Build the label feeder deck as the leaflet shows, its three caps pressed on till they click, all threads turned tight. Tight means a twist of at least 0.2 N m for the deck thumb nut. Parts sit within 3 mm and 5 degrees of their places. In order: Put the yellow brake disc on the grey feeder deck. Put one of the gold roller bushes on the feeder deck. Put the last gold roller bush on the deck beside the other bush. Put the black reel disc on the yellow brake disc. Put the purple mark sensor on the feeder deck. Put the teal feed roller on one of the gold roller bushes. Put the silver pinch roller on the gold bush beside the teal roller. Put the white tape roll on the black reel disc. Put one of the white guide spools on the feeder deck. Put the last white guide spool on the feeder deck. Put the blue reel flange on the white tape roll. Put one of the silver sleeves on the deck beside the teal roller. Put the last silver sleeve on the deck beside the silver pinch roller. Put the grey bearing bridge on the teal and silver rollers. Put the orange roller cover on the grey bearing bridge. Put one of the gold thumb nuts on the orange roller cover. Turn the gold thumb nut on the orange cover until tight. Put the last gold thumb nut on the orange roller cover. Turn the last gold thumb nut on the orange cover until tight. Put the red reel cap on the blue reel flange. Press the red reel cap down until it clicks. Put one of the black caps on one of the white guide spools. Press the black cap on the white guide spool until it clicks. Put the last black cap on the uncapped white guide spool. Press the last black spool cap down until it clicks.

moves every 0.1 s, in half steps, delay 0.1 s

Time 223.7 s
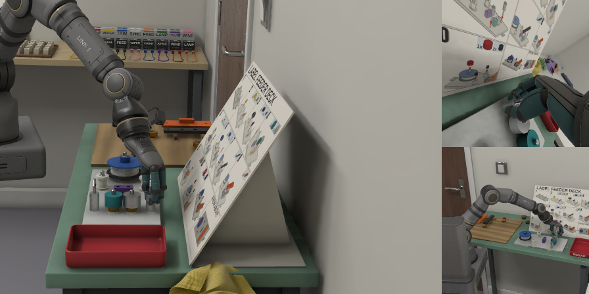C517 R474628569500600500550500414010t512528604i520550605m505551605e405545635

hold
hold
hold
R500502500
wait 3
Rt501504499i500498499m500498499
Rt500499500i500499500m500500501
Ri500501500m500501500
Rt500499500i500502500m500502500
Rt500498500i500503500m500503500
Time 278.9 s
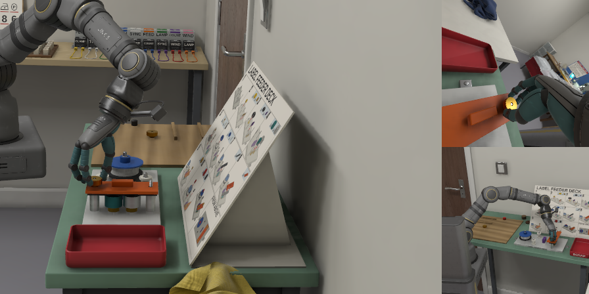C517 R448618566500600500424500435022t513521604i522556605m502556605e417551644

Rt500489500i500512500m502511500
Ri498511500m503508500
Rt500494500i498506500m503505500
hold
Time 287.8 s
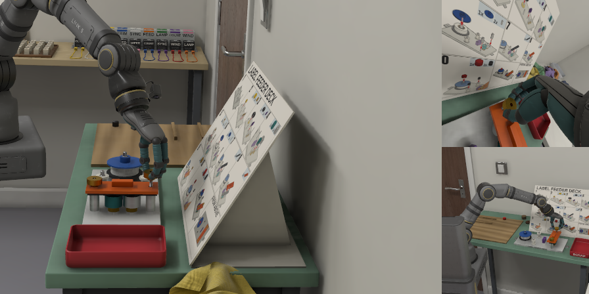C517 R474615568500600500558500419020t513521604i520553605m505553606e404541640

R500516502
hold
hold
hold
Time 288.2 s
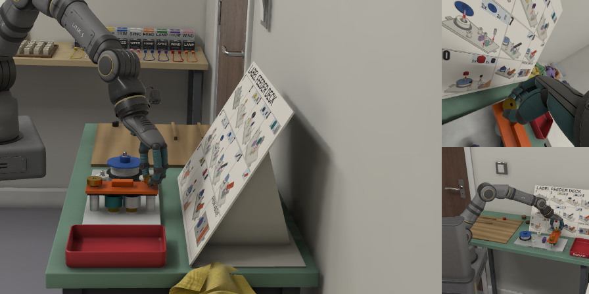C517 R474617569500600500558500419020t513521604i520553605m505553606e405542640

Rt500506499i500497499m500497499
Rt500499500i500499500m500499500
Ri500501500m500501500
Rt500498500i500502500m500502500
R502500500t500498500i500502500m500503500
R502500500t500497500i500503500m500503500
Rt500493500i500510500m500510500
Rt500490500i500512500m500513500
Rt500493500
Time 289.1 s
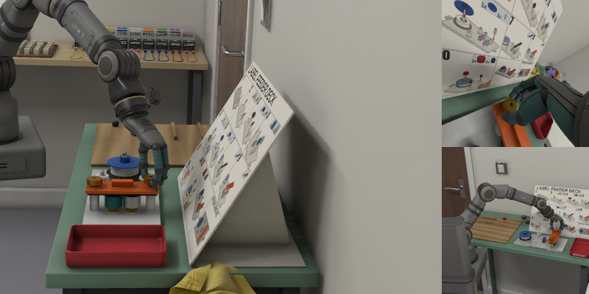C517 R474618568500600500558500419030t513516604i520559606m505558606e405542640

Rt500497500
hold
hold
R505500495
R511500486
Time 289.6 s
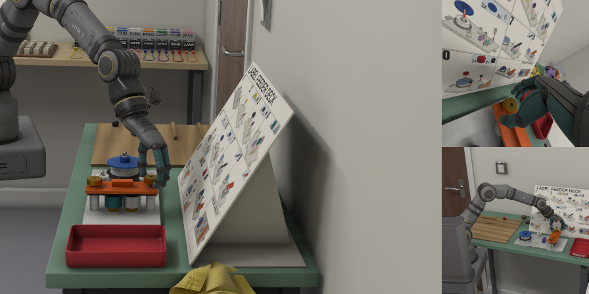C517 R474618568500600500558500419046t512510604i520568606m505569606e405542640

R525500483
R538500488
R545500490
R546500480t501504500
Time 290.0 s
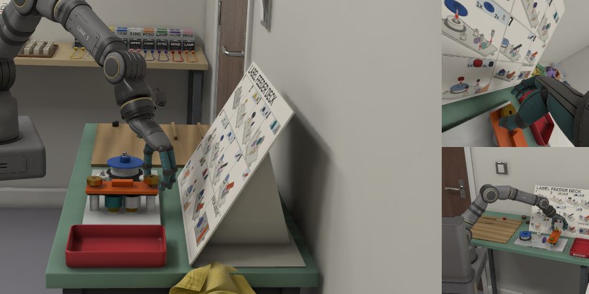C517 R478618566500600501558501419050t512506604i520568606m505569606e407544638

R529500464t501506500
R507500452t500507500
R482500457t499507500
R462500470t497504500
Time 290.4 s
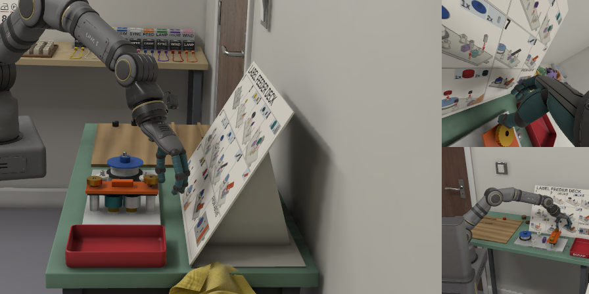C517 R482618561500600501558501419046t515510604i520568606m505569606e411550634

R452500493
R457500517t497499500
R473498535t499497500
R497500549t500495500
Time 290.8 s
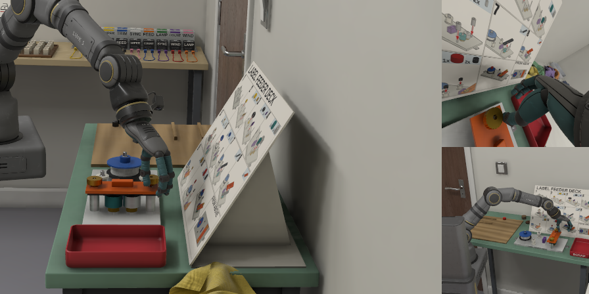C517 R475618560500600500558500419042t512514604i520568606m505569606e407548634

R520500544t501495500
R539500534
R551498512t507497501
R550500487t509501501
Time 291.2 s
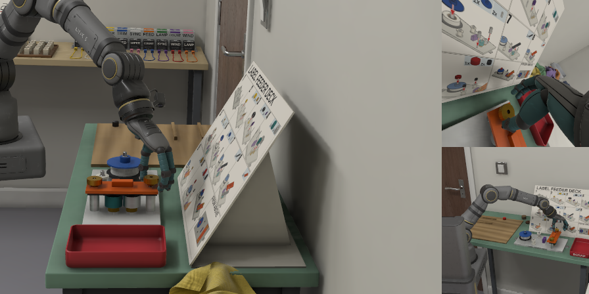C517 R476618565500600500558500419049t506507604i520568606m505569606e407545638

R533500465t508506501
R509500453t505509500
R483500457t501508500
R464498471
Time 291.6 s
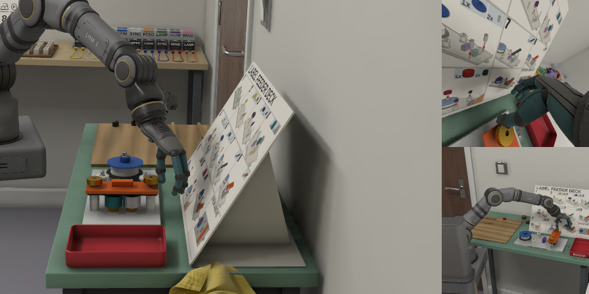C517 R482618562500600501558501419049t517508605i520568606m505569606e411550634

R454500493t497503500
R455500516t496499500
R471500536t496497500
R494500550t496493500
